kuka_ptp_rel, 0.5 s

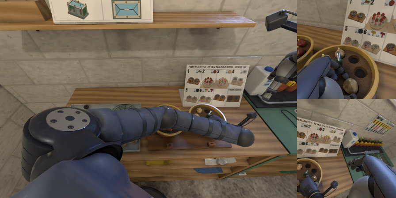R joints 98 20 -70 97 -116 102 -111, 553 -27 462, 0 0 -100, 100 0 0, 96, tips 15 -12 123, 21 106 124, 4 106 125, -13 107 122, -28 104 102. L joints 56 -3 -78 60 8 -98 156, 639 17 103, 56 -7 -83, -11 -99 2, 24, tips 15 -19 124, 15 -72 125, 7 -45 63, -10 -43 56, -22 -42 51. Torso joints 846. Base. Head 43 47. Camera 108 54 697, 49 46 -73, 68 -73 0

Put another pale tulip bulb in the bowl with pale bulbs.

R: PTP_REL {A1 -0.02, A2 -0.08, A3 -0.05, A4 0.02, A5 -0.05, A6 0.01, A7 0.08}
L: PTP_REL {A1 2.28, A2 8.20, A3 -3.21, A4 17.18, A5 0.25, A6 -2.30, A7 -0.90}
L: GRIP(23.8)
L: SET_thumb({thumb_x 0.0, thumb_y -1.2, thumb_z 0.0})
L: SET_index({index_x 0.1, index_y -0.9, index_z -0.1})
L: SET_middle({middle_x 0.0, middle_y 0.7, middle_z 7.9})
L: SET_ring({ring_x 0.5, ring_y 1.9, ring_z 5.4})
L: SET_little({little_x 0.1, little_y 2.1, little_z 3.7})
